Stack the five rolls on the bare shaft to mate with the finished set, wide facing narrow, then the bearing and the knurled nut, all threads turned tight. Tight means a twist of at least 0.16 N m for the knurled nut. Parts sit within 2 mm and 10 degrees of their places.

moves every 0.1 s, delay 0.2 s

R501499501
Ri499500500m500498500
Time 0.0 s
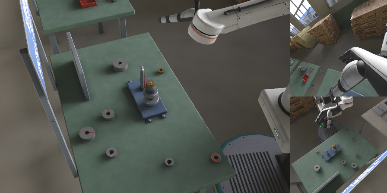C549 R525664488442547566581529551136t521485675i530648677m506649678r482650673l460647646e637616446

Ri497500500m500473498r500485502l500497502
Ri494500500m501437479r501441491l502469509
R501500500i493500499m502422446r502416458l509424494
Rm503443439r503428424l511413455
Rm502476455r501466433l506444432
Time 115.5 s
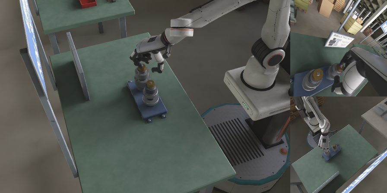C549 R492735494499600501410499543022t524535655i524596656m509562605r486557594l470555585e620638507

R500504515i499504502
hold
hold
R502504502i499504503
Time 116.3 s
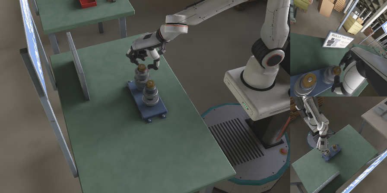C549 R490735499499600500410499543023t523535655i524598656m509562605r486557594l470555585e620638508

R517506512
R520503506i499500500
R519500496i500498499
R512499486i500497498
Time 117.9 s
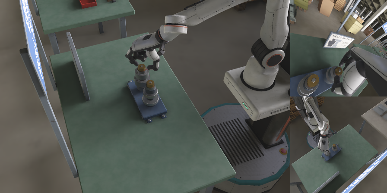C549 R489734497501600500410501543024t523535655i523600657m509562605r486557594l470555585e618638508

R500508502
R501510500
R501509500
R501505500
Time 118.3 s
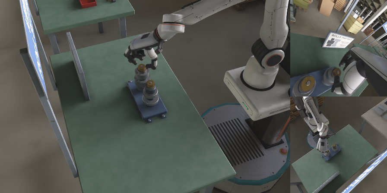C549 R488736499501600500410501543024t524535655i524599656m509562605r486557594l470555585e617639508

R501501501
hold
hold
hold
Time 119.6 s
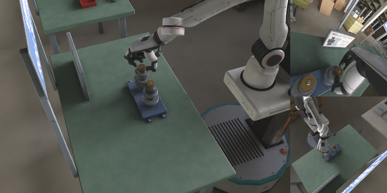C549 R488738499500600500410500543022t524536655i524597656m509562605r486557594l470555585e616639508

Rt500499500i500500499
Rt500501497i500497497m500500498r500500498l500501498
R500500500500503500500t500507495i501491494m500500495r500500496l501500496
R501499501500515500500t501513494i502487494r500500496l501501496
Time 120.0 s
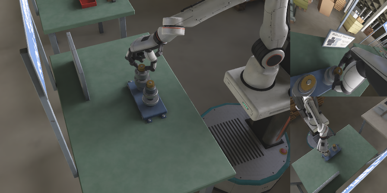C549 R488738499500600500410500543016t524540655i525592656m509562605r486557594l470555584e616639508

R501498500500527500500t501512496m500500495r500500496l501501496
R500498500501533500500t502514496i502487496m500500496r500500496l501501496
R500498500501535500500m500500496r500500496
R500498501500535500500t505515495m500500496r500501496l500501497
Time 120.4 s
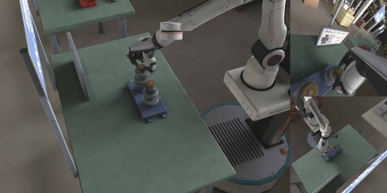C549 R488738499500600500429500570013t521541654i525590655m509562598r486557588l470556579e610640505

R501499501500535500500m500500496r500501496l500501497
R501499500500535499500m501500496r500501496l500501497
R500499500500534499500t508515495m501500496r499501496l500501497
R498499500500525499500
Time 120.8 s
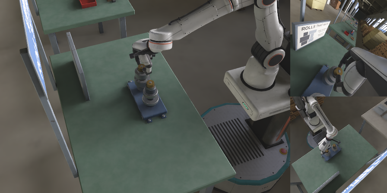C549 R489738499499600500473500596013t518541654i525589656m509562593r486558583l470558575e598645499

R499499500500517498500t509515494m500501497r499502498l500501498
R500499501500513498500
R501499501500498500500m500502499r500502499l500501499
hold
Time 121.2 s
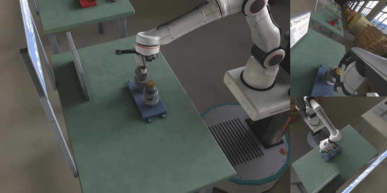C549 R488738499500600501501499600014t522541654i525589656m509563589r486559580l469559573e589650497

hold
hold
hold
R502500501499507500500
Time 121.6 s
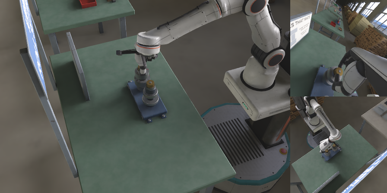C549 R488738499499600501495499600014t524541654i525589656m510564589r486560580l469560572e591649497

R502500501499514500500
R502500501499517499500
R502500501500516499500
R501500501500511500500
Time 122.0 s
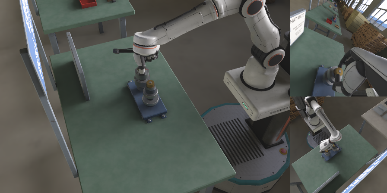C549 R488738499500600500513500599014t523541654i525589656m510564589r486560580l469560572e587651496

R501500501
hold
hold
Rt505511496i501491496r500501499
R501498501t502504499i501497499r500501500
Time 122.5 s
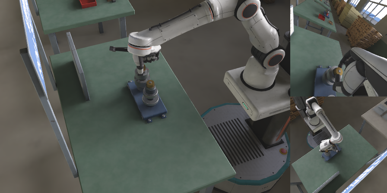C549 R488738499500600500519500598014t522541654i525589656m510564589r486560580l469560572e585653496

R501490501t500499500i500501500r500499500
R501480502t500499500r500499500
R503471502t499498500i499502500
R505468501t500494500i499507500m500499505r500499502l500499502
R510466501t499490505i498512502m500498510r500498509l501497507
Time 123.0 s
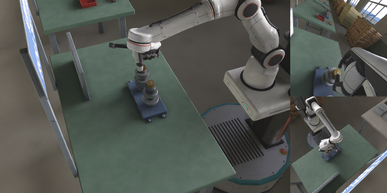C549 R489731500500600500519500598016t522539654i525590656m510564589r486560580l469560572e586652496

R514464501t499487513i497515511m499497511l501498505
R514471502t497493510m499500509r500499505l502496505
R510481502m499500506r500500503l501499506
R505491501t498500501m500501504r500500503
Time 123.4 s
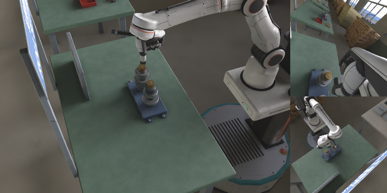C549 R494716500499600500519500598036t520526665i522607667m509562602r486558588l470555579e591649498

Rl500501504
Rt501499501r500500503l500500502
Rt503499500m500500501r500500503
hold
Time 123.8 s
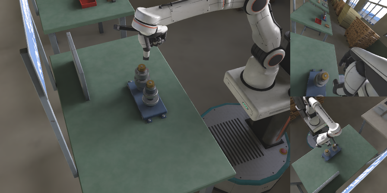C549 R495714500500600500519500598037t519526666i521607667m509562605r486558591l470556584e592648498

hold
hold
hold
hold
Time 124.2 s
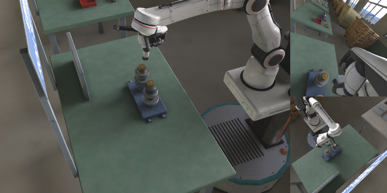C549 R495714500500600500520500598037t521526666i521607667m509562605r486558594l470555584e592648498

hold
hold
hold
hold
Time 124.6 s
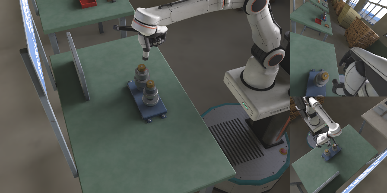C549 R495715500500600500519500598037t521526666i521607667m509562605r486558594l470555584e592648498

hold
hold
hold
hold
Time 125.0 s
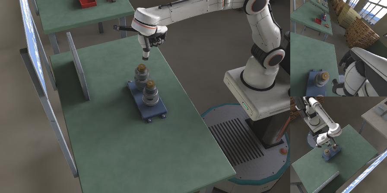C549 R495715500500600500519500598037t521526666i521607667m509562605r486558594l470555584e592648498

done
